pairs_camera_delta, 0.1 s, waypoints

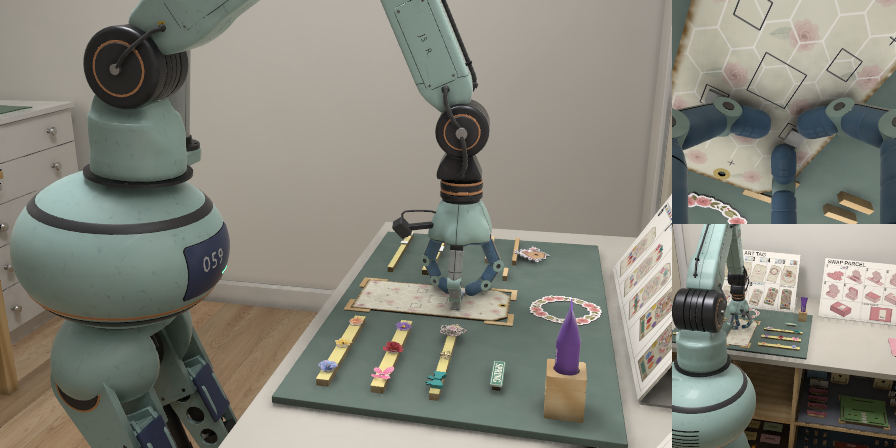R 182 107 1091, 2 95 30, 28 -29 91, 21, tips 0 -18 133, 16 9 132, -16 9 133. Base. Camera 446, -2 -95 -30

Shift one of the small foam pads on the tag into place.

position x=-1 y=+0 z=+0 rotation rx=+0.2 ry=-0.3 rz=+0.0 grip=-1 thumb thumb_x=+0 thumb_y=+0 thumb_z=+1 index index_x=+0 index_y=+0 index_z=+1 middle middle_x=+0 middle_y=+0 middle_z=+0 | base forward=+0 left=+0 turn_left=+0.0
